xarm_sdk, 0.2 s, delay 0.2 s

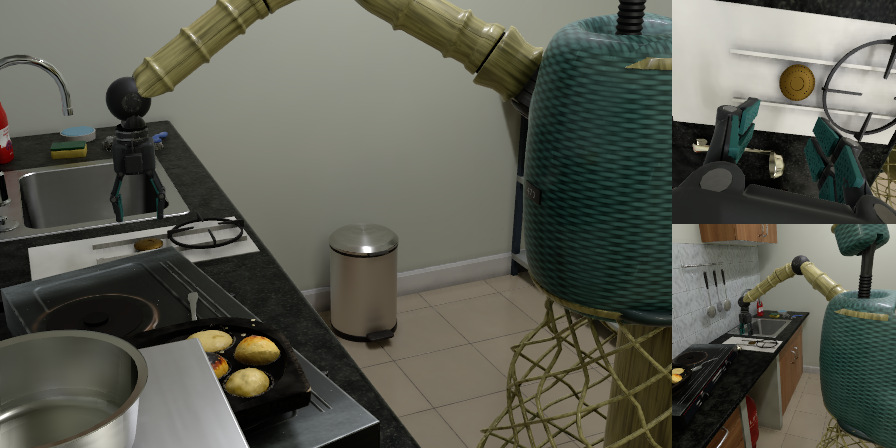R 896 -359 109, 1 5 -100, -100 2 -1, 68. Base. Camera 825 1290 740, -19 -90 -39, -98 21 -1
arm.set_servo_cartesian([895.8, -358.7, 108.9, -179.5, 2.6, -90.9])
arm.set_gripper_position(516)
base.move(0.0, 0.0, 0.0)

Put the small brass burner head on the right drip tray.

arm.set_servo_cartesian([890.4, -401.0, 73.6, -180.4, 0.3, -80.7])
